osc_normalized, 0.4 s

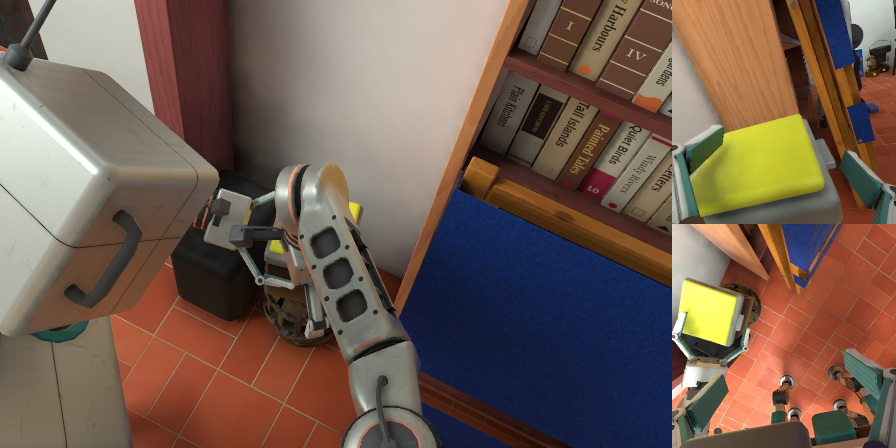R 560 90 680, -1 0 -100, 0 -100 0, 144. L 629 252 462, 86 -48 -15, -49 -74 -46, 144. Camera 379 -377 1832, 20 42 -88, 96 -28 8

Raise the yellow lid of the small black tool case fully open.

[0.010, 0.000, -0.039, -0.003, -0.022, 0.000, -1.00, -0.005, 0.001, -0.012, 0.000, 0.000, 0.000, -1.00]
